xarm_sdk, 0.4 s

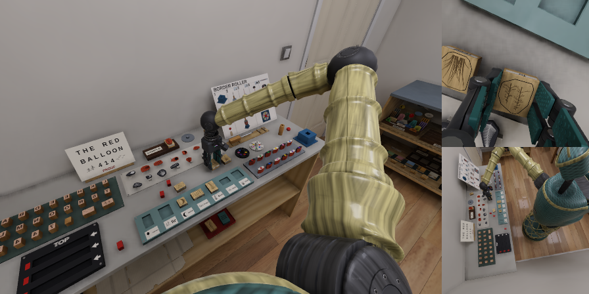R 647 -447 32, 0 0 -100, 0 100 0, 43. Base. Head -40 40. Camera 116 -56 682, 59 -49 -65, -64 -77 0
arm.set_servo_cartesian([647.0, -447.1, 32.1, 180.0, -0.2, -179.8])
arm.set_gripper_position(327)
base.move(0.0, 0.0, 0.0)
head.move(-39.9, 40.1)

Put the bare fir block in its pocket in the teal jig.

arm.set_servo_cartesian([633.3, -398.1, 58.6, 180.2, -0.3, -181.2])
arm.set_gripper_position(260)
